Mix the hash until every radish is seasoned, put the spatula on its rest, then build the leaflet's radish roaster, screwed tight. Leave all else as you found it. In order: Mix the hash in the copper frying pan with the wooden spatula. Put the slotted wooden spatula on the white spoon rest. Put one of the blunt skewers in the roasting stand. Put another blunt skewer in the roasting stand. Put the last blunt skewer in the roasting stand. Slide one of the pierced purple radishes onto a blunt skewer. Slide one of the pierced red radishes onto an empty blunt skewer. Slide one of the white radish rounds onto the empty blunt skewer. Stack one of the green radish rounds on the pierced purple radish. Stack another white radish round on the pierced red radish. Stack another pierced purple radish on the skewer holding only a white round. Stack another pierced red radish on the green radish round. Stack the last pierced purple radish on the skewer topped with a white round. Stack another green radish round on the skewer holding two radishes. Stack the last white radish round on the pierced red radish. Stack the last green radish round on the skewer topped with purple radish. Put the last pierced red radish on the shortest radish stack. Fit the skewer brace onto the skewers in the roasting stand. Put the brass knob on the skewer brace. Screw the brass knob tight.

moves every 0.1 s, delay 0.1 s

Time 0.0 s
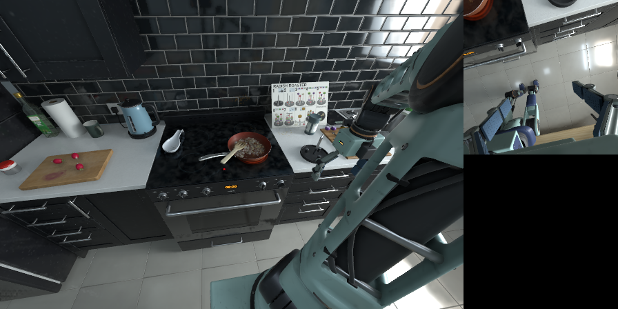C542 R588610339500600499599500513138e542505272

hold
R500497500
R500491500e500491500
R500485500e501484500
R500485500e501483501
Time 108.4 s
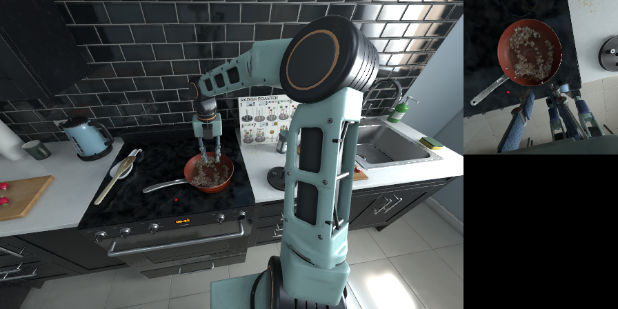C542 R477615371500600500599500513036e527515305

B504466499
B504465499
B505465500
B505464500
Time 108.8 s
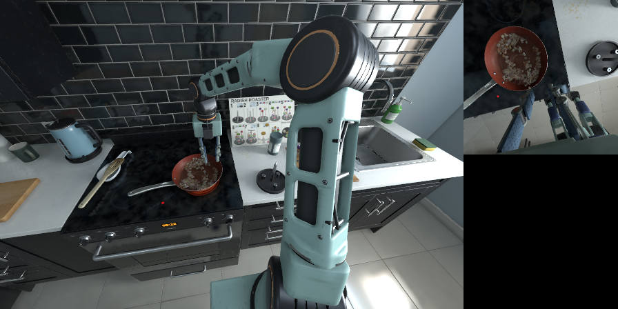C542 R477615371500600500599500513036e527515305

B505462500
B505461499
B505461499
B505460500
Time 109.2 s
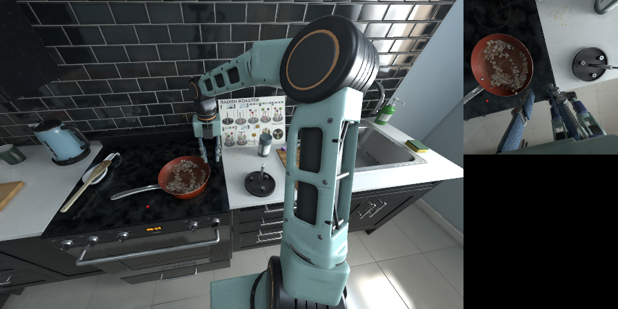C542 R477615371500600500599500513036e526515305

B505460500
B505460500
B505459499
B505459499
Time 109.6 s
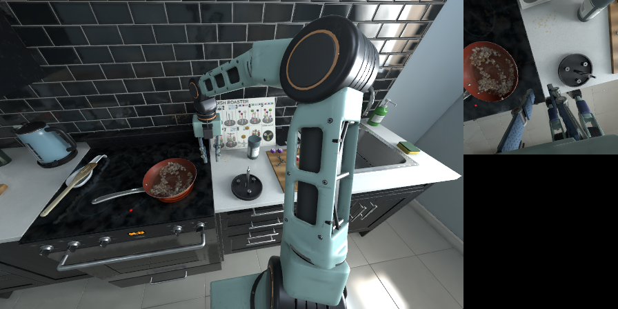C542 R477615371500600500599500513036e526515305

B505460500
B505460500
B505461500
B505461499
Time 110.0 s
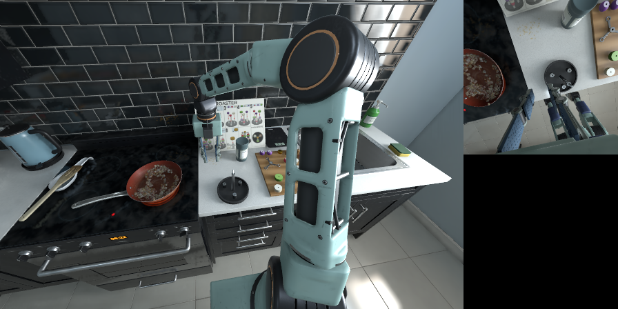C542 R477615371500600500599500513036e527515305

B505462500
B505463500
B504464500
B504465499
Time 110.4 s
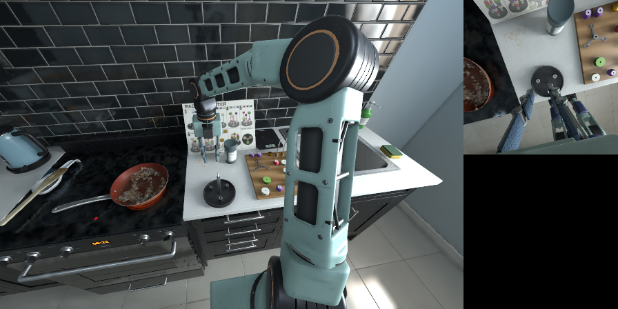C542 R477615371500600500599500513036e527515305

B504466499
B504468500
B504469500
B504472500
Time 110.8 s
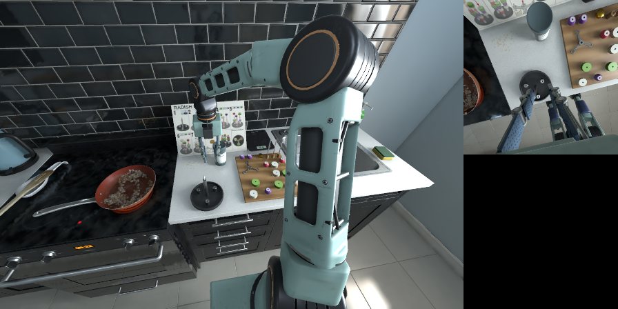C542 R477615371500600500599500513036e527515305

B503473500
B503475500
B503477499
B503478499
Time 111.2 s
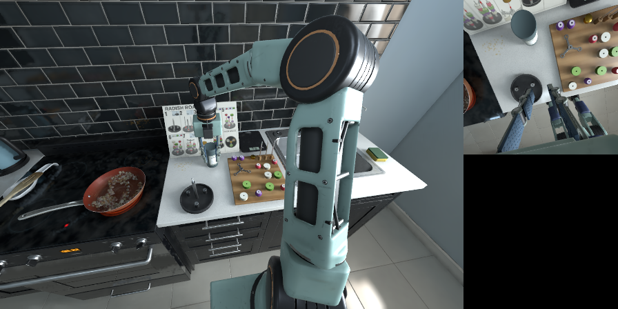C542 R477615371500600500599500513036e527515305

B502480500
B502483500
B502486500
B502488500
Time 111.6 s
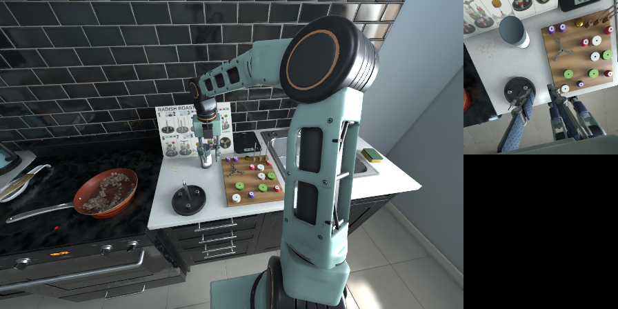C542 R477615371500600500599500513036e528515305

B501490500
B501491500
B501494500
B501497500
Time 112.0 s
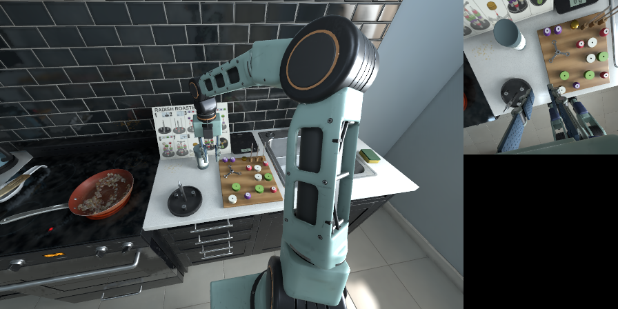C542 R477615371500600500599500513036e528515305

hold
hold
hold
R511501511500498500482
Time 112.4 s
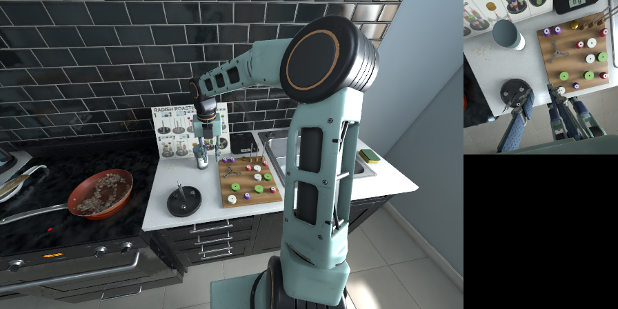C542 R477615371500600500599500513036e529515305

R523502523500496500500
R536503535500494500500
R543503542500492500500
R546504545500491500500
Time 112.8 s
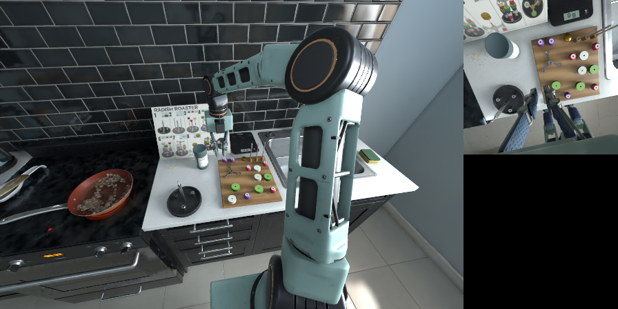C542 R489616381500600500598500520018e532518309

R548504547500491500500
R547504546501491500500e519525525
R546504545501491500500e518528525
R542504541501493500500
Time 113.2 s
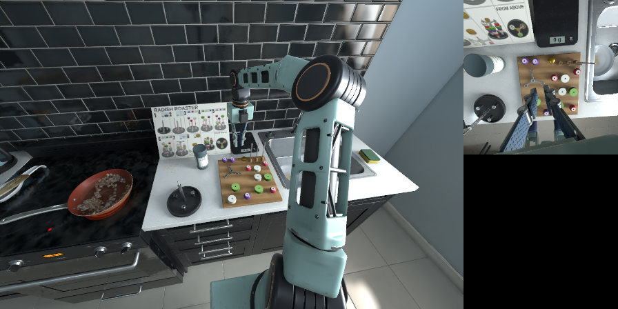C542 R509617401500600499594500533018e540528320

R536505536501494500500
R527506527501496499500
R517506518
R508503509
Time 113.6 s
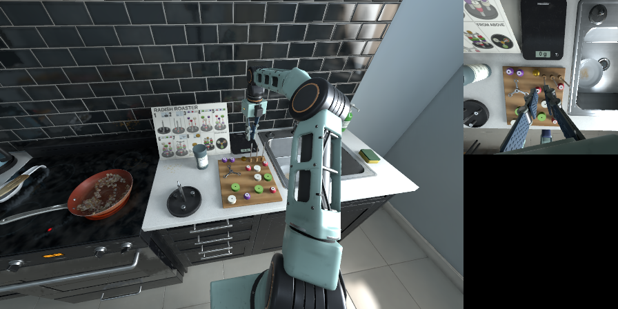C542 R524620415500600499592501540018e544540329

hold
hold
hold
hold
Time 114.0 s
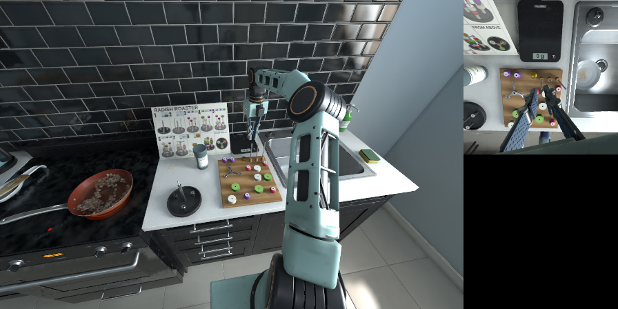C542 R525620416500600500592500540018e544542331

R501510497
R502519495
R502523496
R501522498
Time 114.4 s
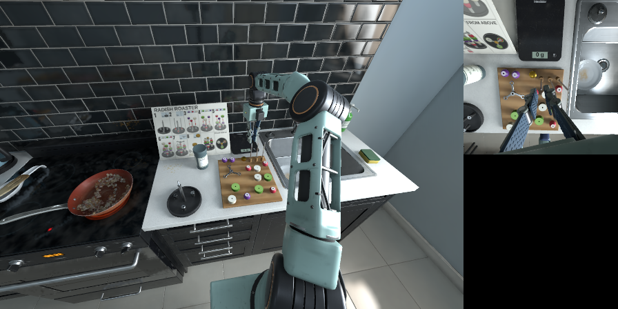C542 R525625415500600500592500540018e545541330

R501520498
R501516499
R500508500
hold
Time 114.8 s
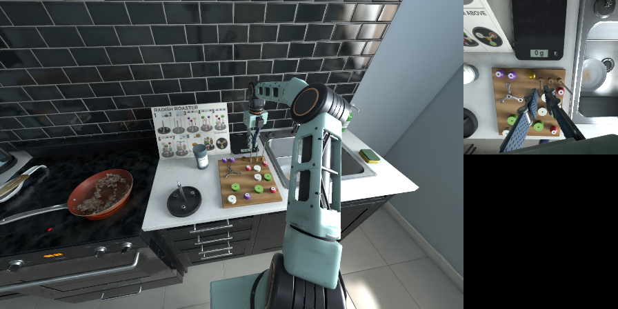C542 R526633414500600499592500540018e546543331

hold
R500500500500500500482
hold
hold
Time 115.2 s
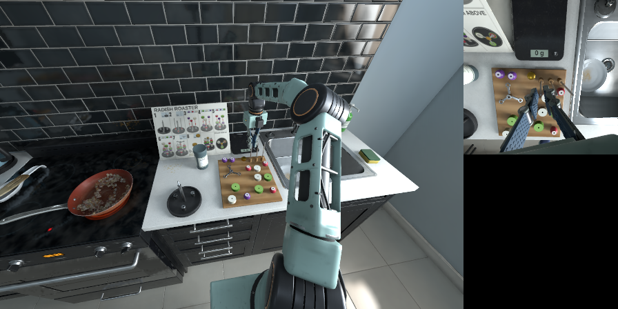C542 R526633414500600500592500540011e546543331

hold
hold
hold
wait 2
R500494500
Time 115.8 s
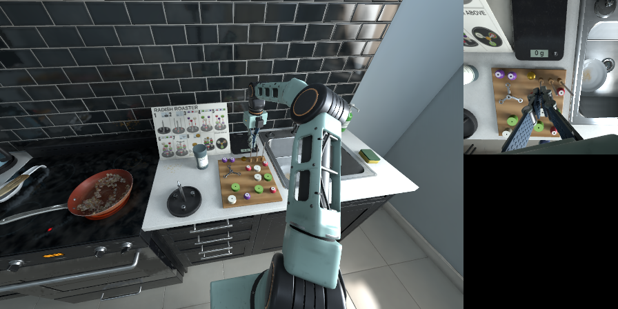C542 R526633414500600500592500540003e546543331

R500487500
R499479500
R498476499
R491477494e499491493
